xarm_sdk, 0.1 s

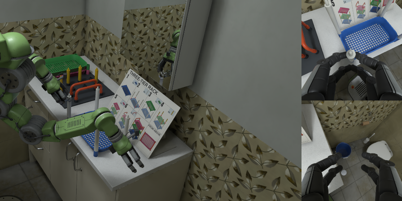R 344 -616 141, 33 -52 -79, -59 -77 26, 49, tips 19 -32 146, 18 33 147, -18 32 147, -18 -33 147. L 411 -78 152, 45 -34 -83, -63 -77 -3, 12, tips 19 12 144, 18 -16 145, -18 -5 145, -18 3 145. Base. Camera -521 -1215 1142, 70 47 -54, 62 -77 14
right.set_servo_cartesian([343.7, -616.3, 140.6, 161.7, -33.8, -27.0])
right.set_gripper_position(328)
right.move_thumb(18.6, -32.0, 146.1)
right.move_index(18.4, 32.6, 146.6)
right.move_middle(-18.4, 32.4, 146.6)
right.move_ring(-18.4, -32.6, 146.5)
left.set_servo_cartesian([410.6, -77.8, 152.3, -178.0, -34.1, -40.3])
left.set_gripper_position(80)
left.move_thumb(19.0, 11.9, 144.4)
left.move_index(18.4, -16.0, 145.3)
left.move_middle(-18.4, -5.5, 144.9)
left.move_ring(-18.4, 3.0, 145.0)
base.move(0.0, 0.0, 0.0)

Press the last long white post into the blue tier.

right.set_servo_cartesian([343.3, -616.2, 140.7, 161.6, -33.7, -26.9])
right.set_gripper_position(331)
right.move_thumb(18.6, -32.2, 146.1)
right.move_index(18.4, 32.5, 146.7)
right.move_middle(-18.4, 32.3, 146.6)
right.move_ring(-18.4, -32.5, 146.5)
left.set_servo_cartesian([409.0, -76.6, 134.3, -178.3, -32.9, -40.2])
left.set_gripper_position(0)
left.move_thumb(18.5, -26.7, 115.8)
left.move_index(18.4, 39.0, 97.2)
left.move_middle(-18.4, 44.3, 92.4)
left.move_ring(-18.4, -46.5, 91.3)
base.move(-0.1, -0.1, 0.0)
